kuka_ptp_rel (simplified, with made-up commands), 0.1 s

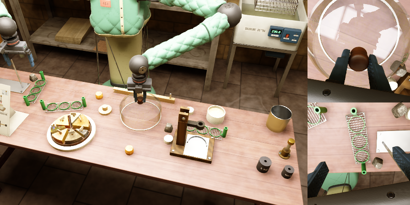R joints -29 123 17 124 107 -62 43, 608 -414 224, 0 0 -100, 0 -100 0, 110. L joints 98 47 -108 109 -89 77 -120, 738 207 133, 0 0 -100, 2 100 0, 31. Torso joints 576. Base. Camera 1754 325 1093, -72 -4 -69, -6 100 1

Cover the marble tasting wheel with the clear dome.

R: PTP_REL {A1 -0.05, A2 0.01, A3 0.00, A4 -0.01, A5 -0.03, A6 0.04, A7 0.01}
L: PTP_REL {A1 0.95, A2 0.00, A3 1.00, A4 -0.01, A5 1.17, A6 1.40, A7 -0.11}
L: GRIP(26.1)
